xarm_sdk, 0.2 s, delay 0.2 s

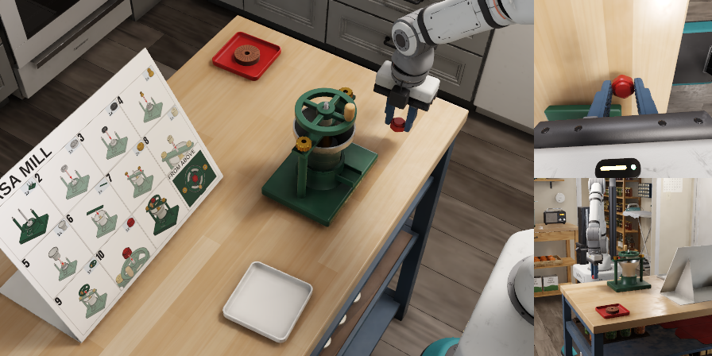R 450 -177 61, 1 0 -100, -100 -3 -1, 30. Base. Camera 142 834 1116, 33 -55 -77, -86 -52 0
arm.set_servo_cartesian([449.6, -176.8, 61.4, -179.4, -0.2, -88.5])
arm.set_gripper_position(233)
base.move(0.0, 0.0, 0.0)

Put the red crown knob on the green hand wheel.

arm.set_servo_cartesian([461.7, -153.8, 185.2, -179.4, -0.1, -59.0])
arm.set_gripper_position(136)
base.move(0.1, 0.0, 0.0)
